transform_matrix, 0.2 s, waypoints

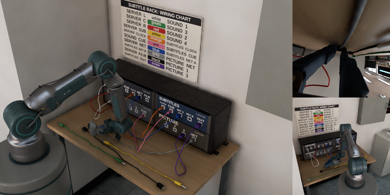R 508 -23 20, 22 82 -53, -94 31 9, 15. Base. Camera -738 -980 1170, 76 40 -52, 46 -89 -1
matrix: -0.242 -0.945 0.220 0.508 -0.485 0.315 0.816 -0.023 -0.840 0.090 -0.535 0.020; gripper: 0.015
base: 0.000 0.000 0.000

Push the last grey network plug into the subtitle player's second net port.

matrix: -0.307 -0.899 0.313 0.477 -0.454 0.428 0.782 -0.044 -0.836 0.097 -0.539 0.040; gripper: 0.008
